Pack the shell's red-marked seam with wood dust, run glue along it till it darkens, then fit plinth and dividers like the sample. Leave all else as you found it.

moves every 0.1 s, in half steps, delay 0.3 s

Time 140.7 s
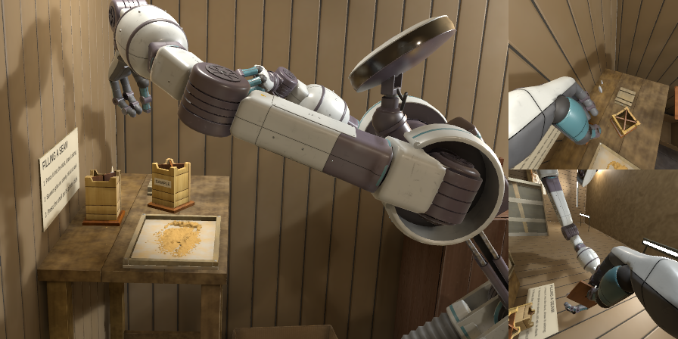C516 R488567694411514457524435428000t521548653i530565655m506567654e620639756 L430573660546589504572465440021t521463653i530422654m506422654e481550549

R516502494491502512500e480570451 L552478530516488446500
L553484533516488446500
L555492533516488446500
R499500502500498500500 L557498534518488447500
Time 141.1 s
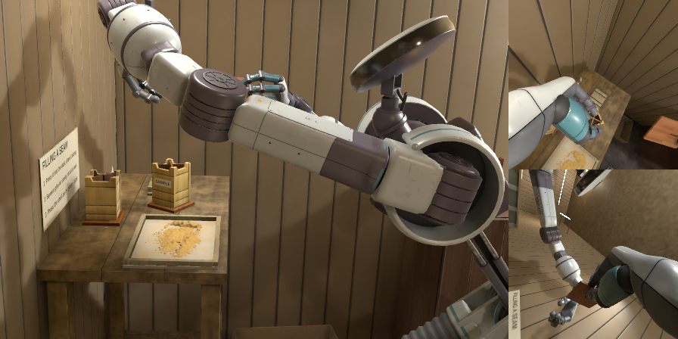C516 R497566692409487462536430438000t521548653i530565655m506567654e619663741 L442565667574565519561448440021t521463653i530422654m506422654e479556552

L560502532517490451500
L560506530513490458500e487564478
L550506524507494473500e495542478
L535506516503496488500
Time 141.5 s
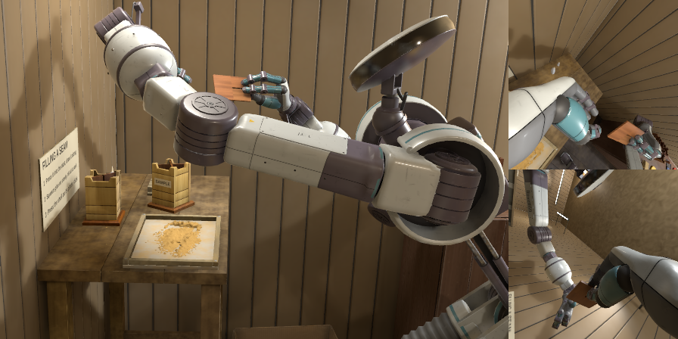C516 R497566692409487461537430438000t521548653i530565655m506567654e618664740 L457561676591526533542435437021t521463653i530422654m506422654e476571550

L518502509503498497500
hold
hold
hold
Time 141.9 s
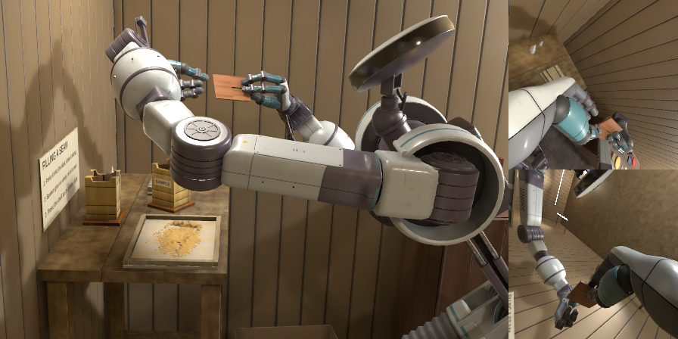C516 R497566692409486461537430438000t521548653i530565655m506567654e618663740 L465561680592513537535433435021t521463653i530421654m506422654e475577547

L524500511502502499500i500501500
L544502522503504497500t500496500i500504500m500503500
L544510522503504497500i500505500m500504500
L529516514i500505500
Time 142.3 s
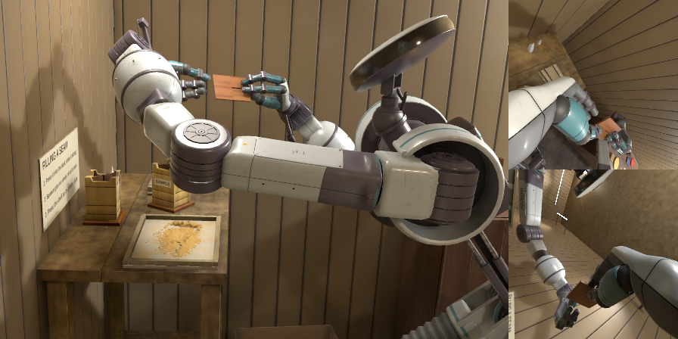C516 R497566692409487461537430438000t521548653i530565655m506567654e618663740 L467561681592512537535433434021t521463653i530422654m506422654e475578547

L514512504t500497500i500505500m500504500
L504504499t500497500i500505500m500504500
Li500505500
Lt500497501i500505500m500504501
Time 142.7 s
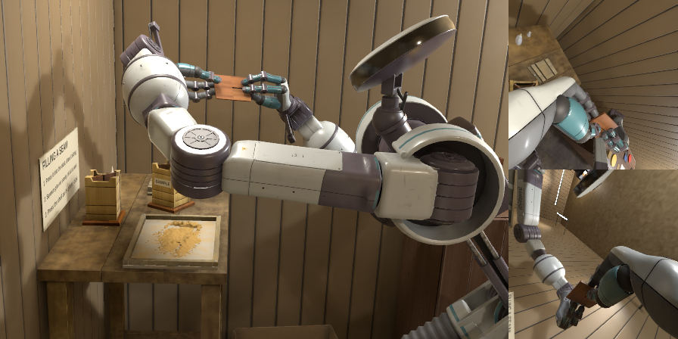C516 R497566692409487461537430439000t521548653i530565655m506567654e618663740 L474563684593510535533433433013t521459653i530427655m506426654e475581548

R500500500 Lt500497501i500506500m500504501
Lt500496500i500500499m500504500
Lt500494500m500505500
L500500500t501487496i500510497m500504498
